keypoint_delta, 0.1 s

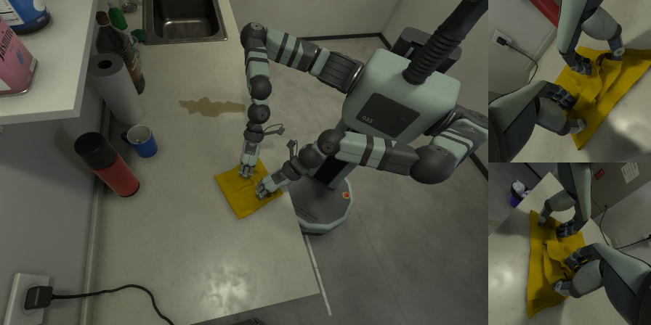R 72 732 389, -1 100 -4, -23 -4 -97, 38, tips 13 14 104, 17 65 105, 3 65 105, -11 64 102. L 131 734 316, -2 100 -1, 92 2 39, 38, tips 13 -14 104, 17 -65 105, 3 -65 105, -10 -65 102. Camera 755, 6 87 49, 100 -7 0

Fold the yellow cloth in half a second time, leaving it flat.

R501500503500500505498500496t500500500i500500500m501501500r500500500 L503500501496500498505500502t500500500i500500500m500499500r500500500
